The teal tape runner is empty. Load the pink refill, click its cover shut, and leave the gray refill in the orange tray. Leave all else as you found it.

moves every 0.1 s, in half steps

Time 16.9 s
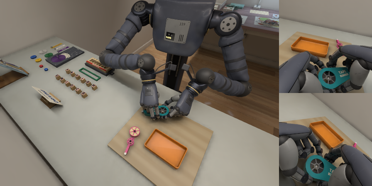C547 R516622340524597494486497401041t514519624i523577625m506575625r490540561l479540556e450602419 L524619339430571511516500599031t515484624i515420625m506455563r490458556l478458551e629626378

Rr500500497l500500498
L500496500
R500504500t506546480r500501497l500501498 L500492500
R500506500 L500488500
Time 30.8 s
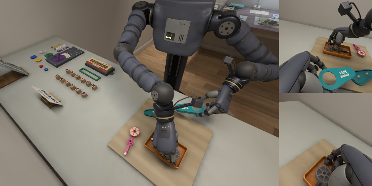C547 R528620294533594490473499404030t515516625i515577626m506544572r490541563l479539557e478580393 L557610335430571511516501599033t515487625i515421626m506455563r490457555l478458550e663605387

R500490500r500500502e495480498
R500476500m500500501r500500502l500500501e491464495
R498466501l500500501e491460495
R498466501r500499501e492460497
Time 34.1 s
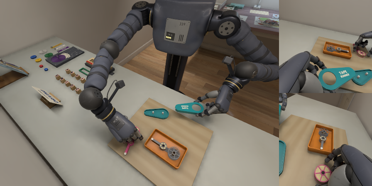C547 R491621316527594521566498425036t515512625i515582626m506544574r490540566l478539559e461579400 L557610335430571511516501599033t515487625i515421626m506455563r490457555l478458550e663605387

Rt500505500i500496500
Rt500504500i500495500
Ri500495500
Rt500503500i500495500
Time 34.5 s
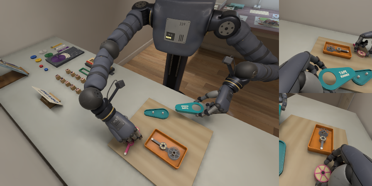C547 R491621316527594521566498425028t515517625i515576626m506544574r490540566l478539559e461579400 L557610335430571511516501599033t515487625i515421626m506455563r490457555l478458550e663605387

Rt500504500i500494500
Rt500504500i500494500
Rt500505500i500494500
Rt500504499i500496499
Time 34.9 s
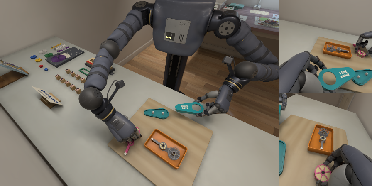C547 R491621316527594521566498425024t515519625i515572626m506544574r490540566l478539559e461579400 L557610335430571511516501599033t515487625i515421626m506455563r490457555l478458550e663605387

Rt500509498i501491498m500500498r500500498l501500498
Rt501514497i502486496m500500497r500500497
Rt501515497i502486496m500500497r500500497l501501497
Rt501515497i501485497m500500497r500500497
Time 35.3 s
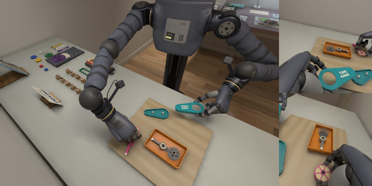C547 R491621316527594521566498425022t515520624i516571625m506544571r490540563l479540557e461579400 L557610335430571511516501599033t515487625i515421626m506455563r490457555l478458550e663605387

Rm500500497r500500497l501500498
Rm500500497r500500497l500500498
Rm500500497r500500497l500500498
R500496500
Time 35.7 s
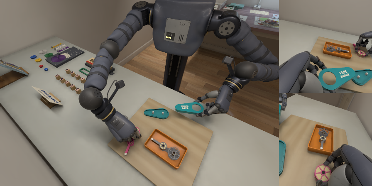C547 R491621316527594521566498425022t515520624i515571626m506544567r490540560l479540554e461579400 L557610335430571511516501599033t515487625i515421626m506455563r490457555l478458550e663605387

R501476502m500500497r500501497l500501498
R503458503500504500500e481478506
R514464512501520502500m500500497l500501498e454494526
R525480522500534500500m500501498r499501499e437516546
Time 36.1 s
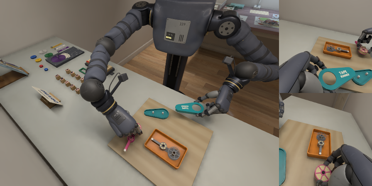C547 R493615317528594519558499419022t515520624i514571626m506544564r490541557l478541552e456577403 L557610335430571511516500599033t515487625i515421626m506455563r490457555l478458550e663605387

R532492530500542500500e436516553
R538496534500548500500e441504551
R546498537499552498500r500502499l500501499
R549498538499554498500
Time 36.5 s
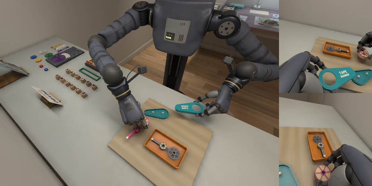C547 R502614324532594507525498403023t515520624i514571626m506545563r490542556l478542551e443579413 L557610335430571511516500599033t515487625i515421626m506455563r490457555l478458550e663605387

R546498537501554497500
R546498537502554499500
R546500537502554499500
R545500535500554500500
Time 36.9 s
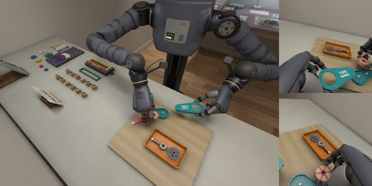C547 R512614332533594494485499401023t515520624i514571626m506545563r490543556l478542551e441577416 L557610335430571511516501599033t515487625i515421626m506455563r490457555l478458550e663605387

R545500535500554500500
R546498533500554500500
R540504529500548500500
R531514522500538500500
